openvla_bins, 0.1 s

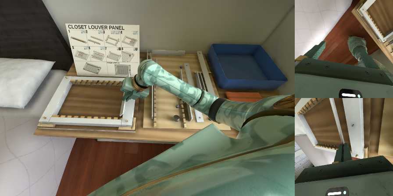R -102 2 589, -54 45 71, 84 33 43, 4. L -523 54 139, 0 56 83, 88 -39 26, 110. Base. Head -28 56. Camera 1394, 0 -56 -83

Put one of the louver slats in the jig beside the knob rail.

126 131 134 129 126 129 0 128 128 128 128 128 128 255 128 128 128 128 128
